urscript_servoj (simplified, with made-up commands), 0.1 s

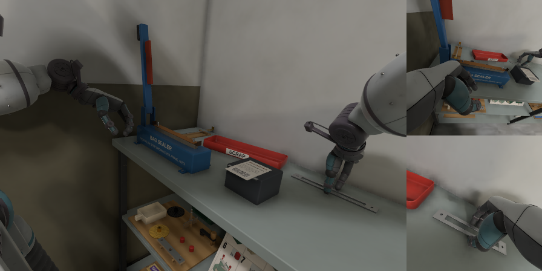R joints 95 50 -122 96 33 -36 88, 725 -276 21, 2 7 -100, 100 -2 2, 36, tips 22 32 152, 34 86 155, 9 91 154. L joints -32 15 30 140 66 -66 18, 293 273 106, 6 -71 -70, -98 -19 11, 30, tips 21 -33 153, 30 -83 155, 6 -83 155. Torso joints 554. Base. Camera -27 -439 334, 68 68 -29, 72 -68 10
right: servoj([1.6606, 0.8696, -2.1329, 1.6694, 0.5810, -0.6294, 1.5287])
right: rq_move(178)
right: set_thumb([0.022, 0.032, 0.152])
right: set_index([0.034, 0.086, 0.155])
right: set_middle([0.009, 0.091, 0.154])
left: servoj([-0.5596, 0.2540, 0.5265, 2.4429, 1.1540, -1.1452, 0.3177])
left: rq_move(191)
left: set_thumb([0.021, -0.033, 0.153])
left: set_index([0.030, -0.083, 0.155])
left: set_middle([0.006, -0.083, 0.155])
set_torso([0.554])
set_base([0.000, 0.000, 0.0000])

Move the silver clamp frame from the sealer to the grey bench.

right: servoj([1.6888, 0.8814, -2.1330, 1.6974, 0.6043, -0.6545, 1.5062])
right: rq_move(167)
right: set_thumb([0.021, 0.028, 0.153])
right: set_index([0.034, 0.088, 0.155])
right: set_middle([0.009, 0.089, 0.154])
left: servoj([-0.5605, 0.2538, 0.5274, 2.4429, 1.1554, -1.1447, 0.3166])
left: rq_move(189)
left: set_thumb([0.022, -0.033, 0.153])
